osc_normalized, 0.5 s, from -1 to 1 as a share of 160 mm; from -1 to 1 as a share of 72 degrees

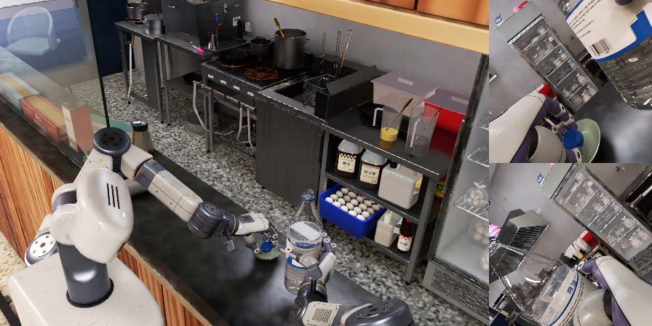R 562 -66 146, 29 96 0, 96 -29 0, 96, tips 15 -13 123, 21 106 124, 4 106 126, -13 107 122, -28 104 103. L 577 75 33, 36 -11 -93, -89 26 -38, 23, tips 15 -28 124, 20 -66 126, 4 -65 125, -12 -59 122, -28 -61 109. Base. Camera -165 -625 925, 58 62 -52, 73 -68 0

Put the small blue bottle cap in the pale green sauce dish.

[-0.029, -0.094, 0.028, 0.000, 0.000, 0.000, -1.00, 0.000, 0.000, 0.000, 0.000, 0.000, 0.000, 0.000, 0.000, 0.000, 0.000, 0.000, 0.000, 0.000, 0.000, 0.000, 0.000, 0.000, 0.000, 0.000, 0.000, 0.000, 0.79, -0.019, 0.200, 0.075, 0.006, -0.133, 0.044, -0.005, -0.069, 0.025, 0.000, 0.000, 0.000, 0.000, 0.000, 0.000, 0.000, 0.000, 0.000]
